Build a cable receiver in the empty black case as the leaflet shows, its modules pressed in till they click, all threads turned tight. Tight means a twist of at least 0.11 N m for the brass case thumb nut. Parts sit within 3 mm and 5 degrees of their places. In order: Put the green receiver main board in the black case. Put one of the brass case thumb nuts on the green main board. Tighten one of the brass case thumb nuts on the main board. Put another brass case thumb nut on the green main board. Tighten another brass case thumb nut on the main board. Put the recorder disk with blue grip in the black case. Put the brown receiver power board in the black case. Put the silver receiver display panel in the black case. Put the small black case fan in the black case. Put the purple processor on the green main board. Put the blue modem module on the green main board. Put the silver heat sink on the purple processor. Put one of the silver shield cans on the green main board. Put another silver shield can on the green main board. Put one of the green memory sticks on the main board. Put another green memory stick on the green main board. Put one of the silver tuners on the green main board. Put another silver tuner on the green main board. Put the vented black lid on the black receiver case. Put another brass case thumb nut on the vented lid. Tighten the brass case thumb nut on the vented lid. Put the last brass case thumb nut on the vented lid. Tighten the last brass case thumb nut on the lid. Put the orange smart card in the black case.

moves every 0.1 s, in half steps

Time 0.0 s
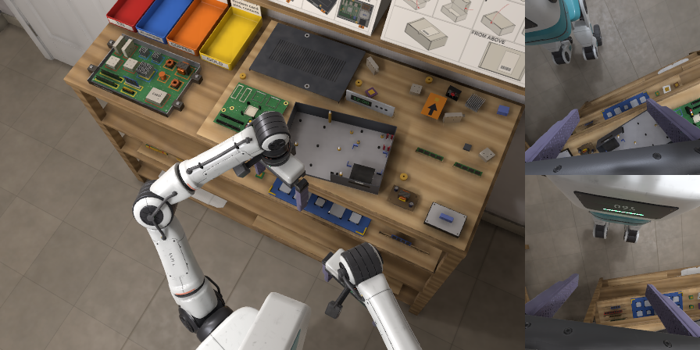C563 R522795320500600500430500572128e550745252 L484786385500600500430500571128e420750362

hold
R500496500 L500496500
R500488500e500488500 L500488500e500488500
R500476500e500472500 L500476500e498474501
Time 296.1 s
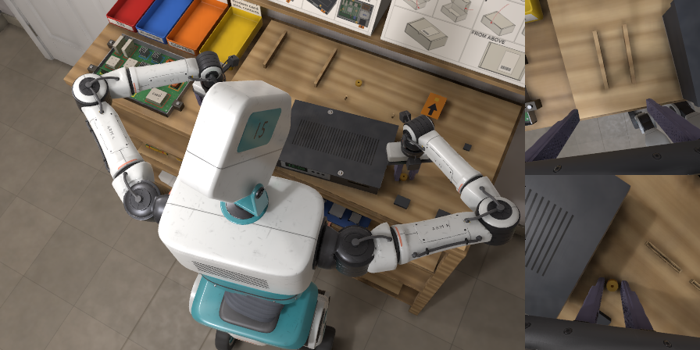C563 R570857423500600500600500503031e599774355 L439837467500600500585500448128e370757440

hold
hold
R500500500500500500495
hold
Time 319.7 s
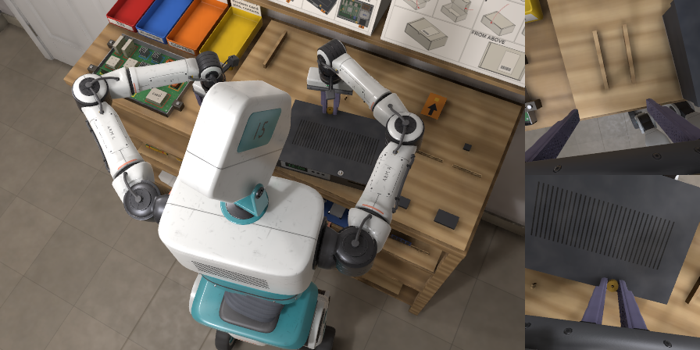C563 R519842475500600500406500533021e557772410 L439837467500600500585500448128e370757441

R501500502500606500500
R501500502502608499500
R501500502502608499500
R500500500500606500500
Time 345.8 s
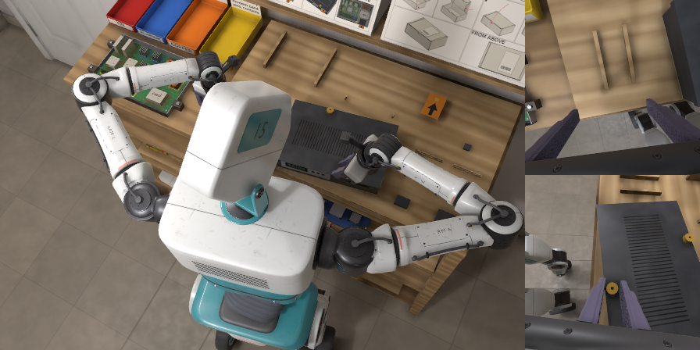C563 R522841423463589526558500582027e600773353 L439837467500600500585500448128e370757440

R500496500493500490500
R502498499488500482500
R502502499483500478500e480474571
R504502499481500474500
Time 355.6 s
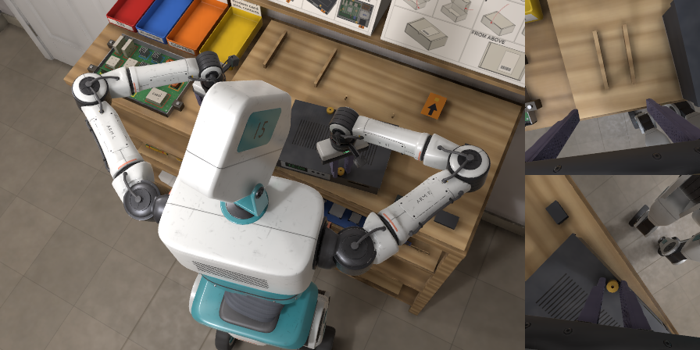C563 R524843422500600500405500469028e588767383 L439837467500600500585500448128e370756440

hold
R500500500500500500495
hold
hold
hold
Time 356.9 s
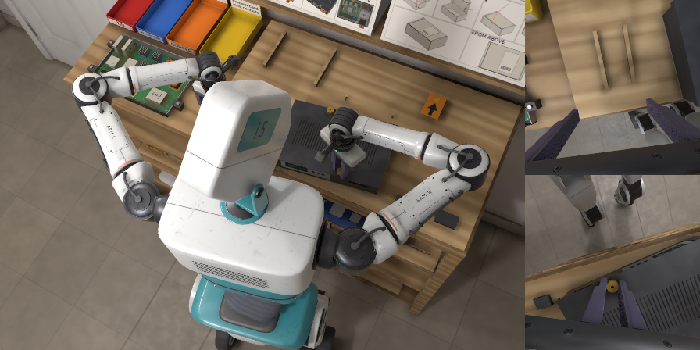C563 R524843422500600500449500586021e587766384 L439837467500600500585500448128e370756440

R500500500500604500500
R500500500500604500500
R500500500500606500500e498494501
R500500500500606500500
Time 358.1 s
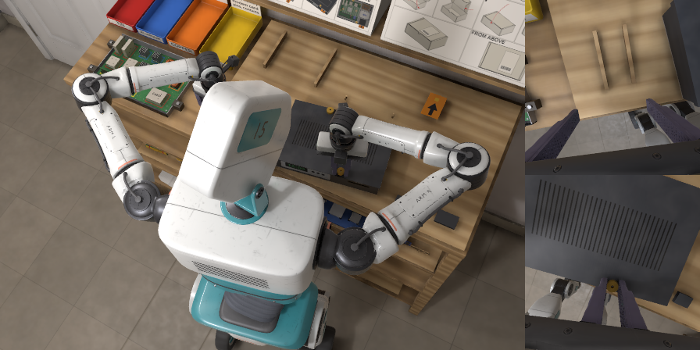C563 R524843422500600500595500469021e587764384 L439837467500600500585500448128e370757440

R500500500500606500500e497496502
R500500500500604500500
R500500500500604500500
R500500500500606500500e497496502
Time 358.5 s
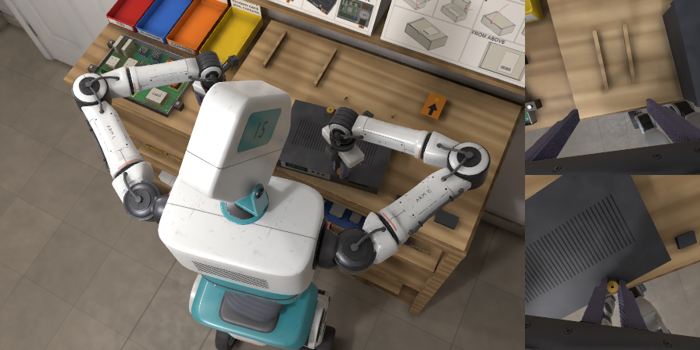C563 R524843422500600500543500410021e587764384 L439837467500600500585500448128e370756440

R500500500500606500500
R500500500500598500510
R500500500500560500506
R500500500500520500500
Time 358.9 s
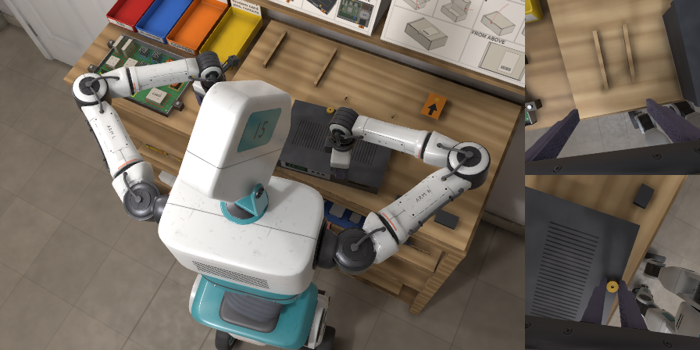C563 R524843422500600500478500402031e587763383 L439837467500600500585500448128e370756440

hold
R500500500500492500500
R500498500500454500500e497496502
R500498500500414500500
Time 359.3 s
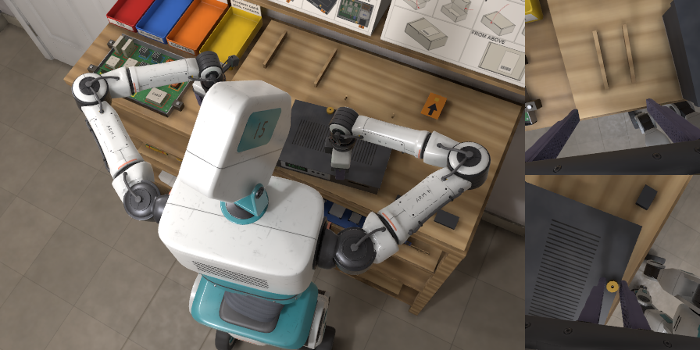C563 R524843422500600500492500400027e587763384 L439837467500600500585500448128e370756440

R500498500500398500500
R502500499500396500500
R500500500500396500500e498498501
R500500500500396500500
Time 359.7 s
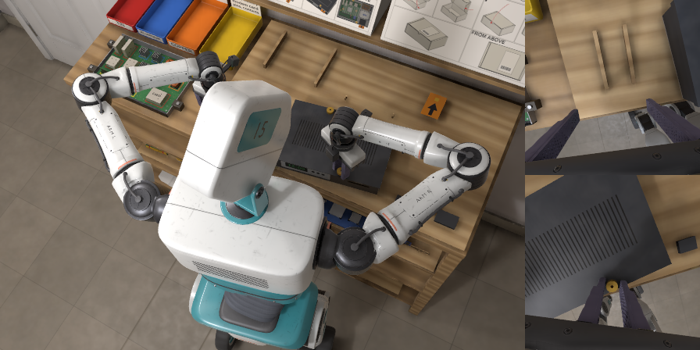C563 R524842422500600500565500424027e587763384 L439837467500600500585500448128e370756440

R500500500500394500500
R500500500500394500500
R500500500500396500500e500498500
R500500500500396500500
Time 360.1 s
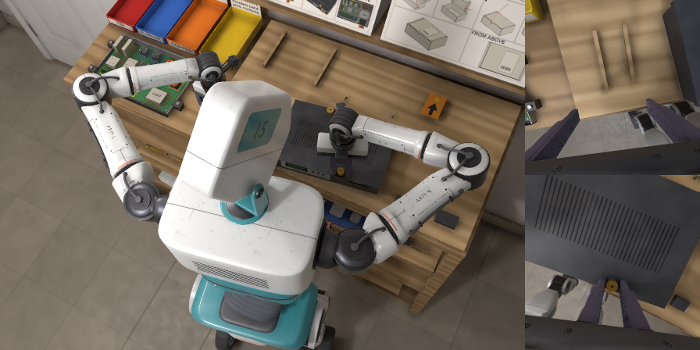C563 R524842422500600500600500495027e587764384 L439837467500600500585500448128e370756440

R498500501500394500500
R500500500500394500500
R500500500498396501500e502500499
R500500500498396501500
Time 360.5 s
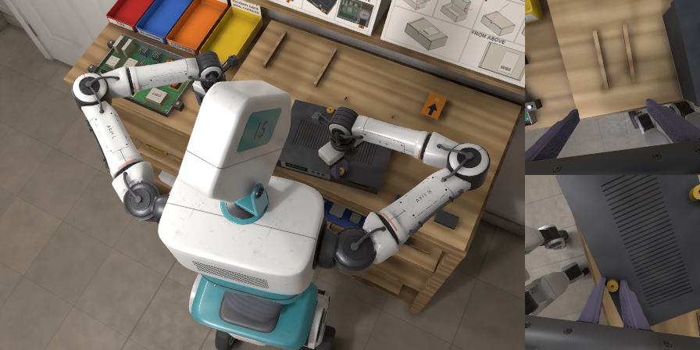C563 R524842422500600500573500569027e587764384 L439837467500600500585500448128e370756440

R500500500500394500500
R500500500500394500500
R500500500500396500500e498500501
R500500500500396500500
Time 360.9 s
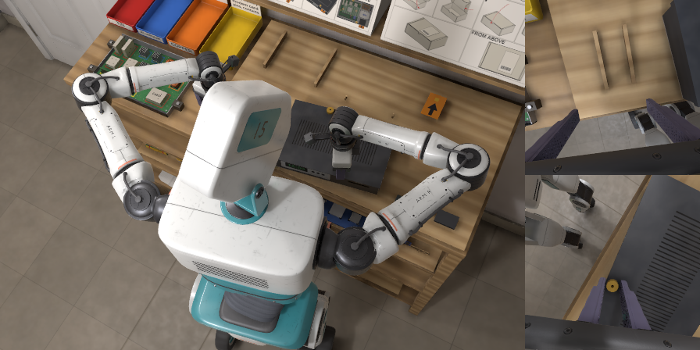C563 R524842422500600500500500600027e587765384 L439837467500600500585500448128e370756440

R500500500500394500500
R500500500500394500500e498500501
R500500500498396501500
R500500500498396501500
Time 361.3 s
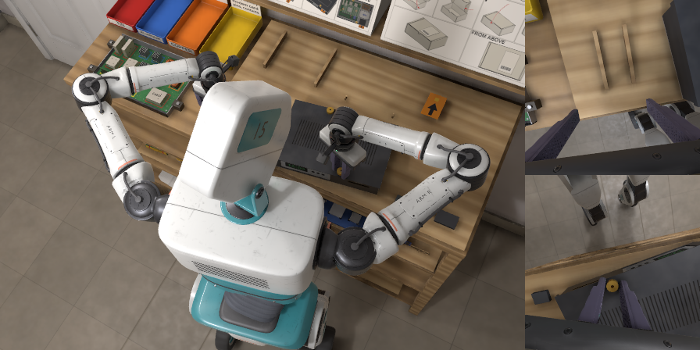C563 R524842422500600500428500569027e587766384 L439837467500600500585500448128e370757440

R500500500500396500500e500500500
R500500500500394500500
R500500500500394500500
R500500500500402500495
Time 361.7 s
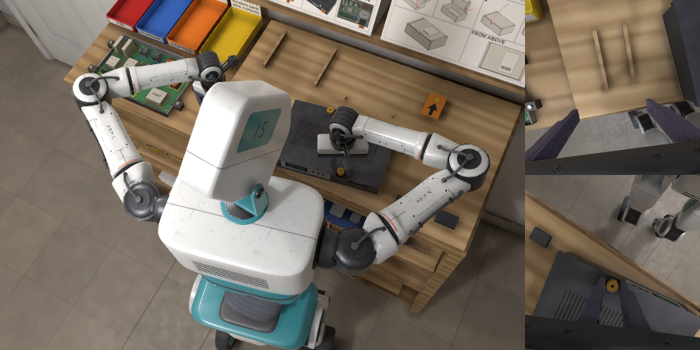C563 R524842422500600500400500495027e587766384 L439837467500600500585500448128e370756440

R500502500500440500500
hold
R500500500500498500500
R500500500500500500495
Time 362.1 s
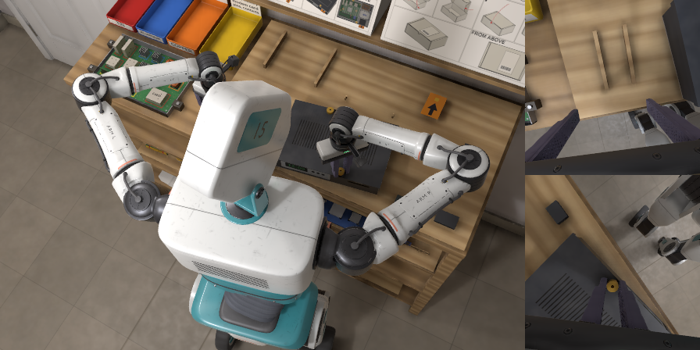C563 R524843422500600500405500469022e587767384 L439837467500600500585500448128e370756440

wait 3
R500500500500500500495
hold
hold
R500500500500546500500e498494501
R500500500500590500500
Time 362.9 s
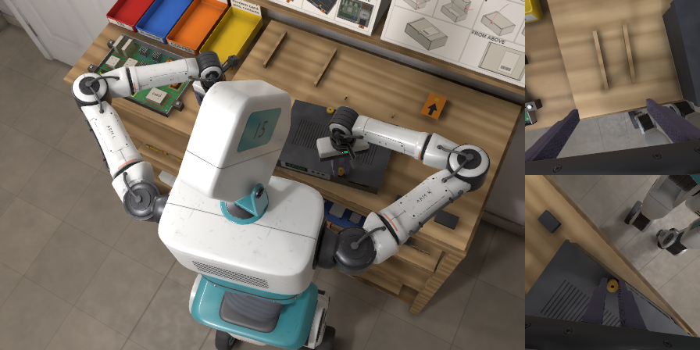C563 R524843422500600500400500493020e587766384 L439837467500600500585500448128e370756440

R500500500500602500505
R500500500500604500500e499492498
R500500500500606500500
R500500500500606500500
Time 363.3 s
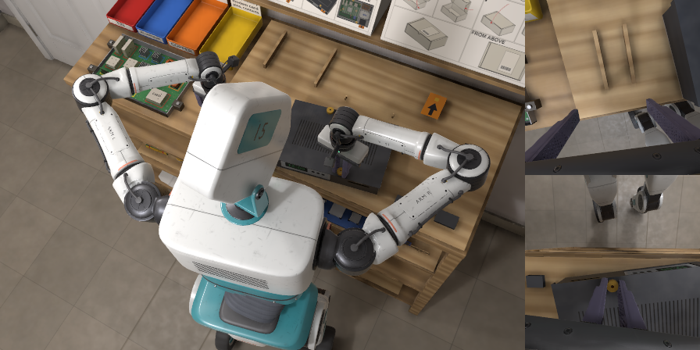C563 R524843422500600500426500567020e587765383 L439837467500600500585500448128e370757440

R500500500499604498500
R500500500499604498500
R500500500500606500500
R500500500502606499500e502492499
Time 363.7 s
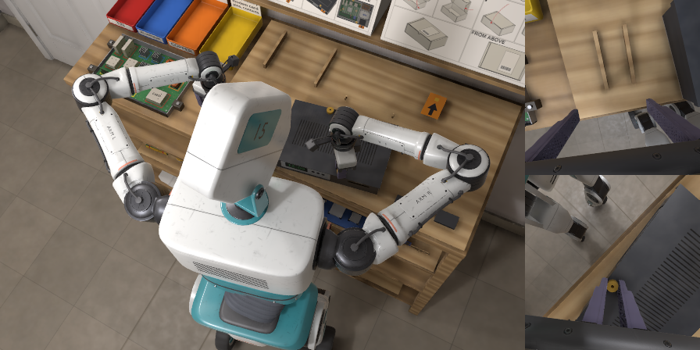C563 R524843422500600500497500600020e587766383 L439837467500600500585500448128e370757440

R500500500502604499500
R500500500500604500500
R500500500500606500500
R500500500500606500500e498496501
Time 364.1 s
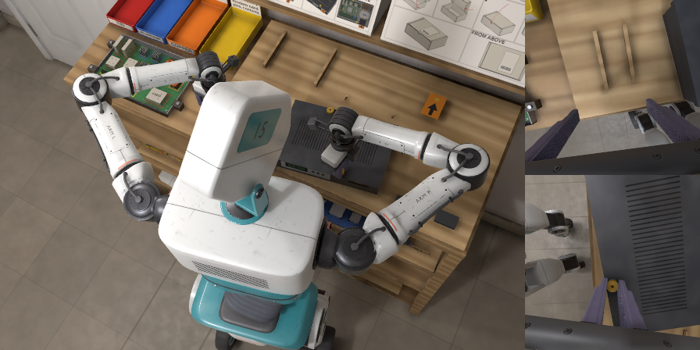C563 R524843422500600500570500571020e587765384 L439837467500600500585500448128e370757440

R500500500500606500500
R500500500500604500500
R500500500500604500500
R500500500500606500500e497494502
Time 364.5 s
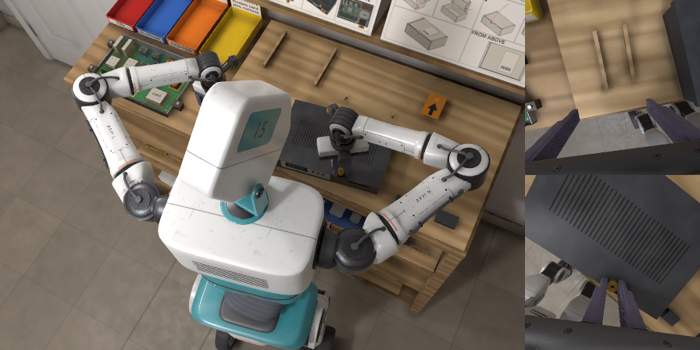C563 R524843422500600500600500499020e587765384 L439837467500600500585500448128e370756440

R500500500500606500500
R500500500500604500500
R500500500500604500500
R500500500500606500500e497494502
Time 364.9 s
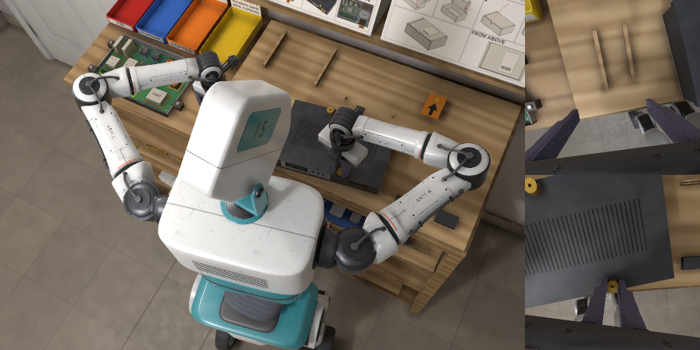C563 R524843422500600500568500427020e587764384 L439837467500600500585500448128e370756440

R500500500500606500500
R500500500500604500500
R500500500499604498500e500492500
R500500500499598498510
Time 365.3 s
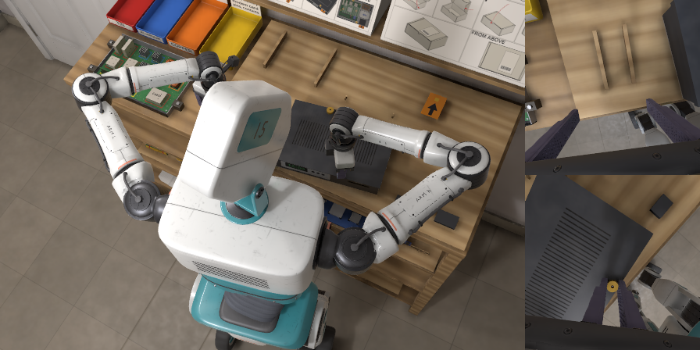C563 R524843422500600500495500400020e587763384 L439838467500600500585500448128e370756440

R500500500500560500507
R500500500500520500500
hold
hold
